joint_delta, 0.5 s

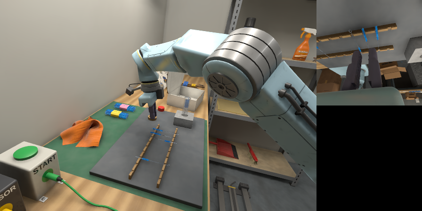R joints -6 50 -55 72 -1 105 99, 583 -217 100, -21 2 -98, 2 -100 -2, 14. Torso joints 374. Base. Camera 451 318 364, 20 -90 -39, -96 -25 10

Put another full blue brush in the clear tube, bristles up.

R504558510467463544517500 B500500500
